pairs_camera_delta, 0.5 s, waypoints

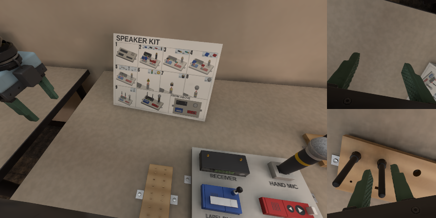R 618 91 471, 0 66 75, 92 -28 25, 30. L -319 -10 369, 0 66 75, 13 -74 66, 69. Base. Camera 482, 0 -66 -75

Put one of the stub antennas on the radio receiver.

R: position x=+0 y=+1 z=+2 rotation rx=+0.1 ry=-0.3 rz=-0.4 grip=-30 | L: position x=+0 y=+0 z=+0 rotation rx=+0.3 ry=-0.1 rz=+0.0 | base forward=+1 left=-1 turn_left=+0.0
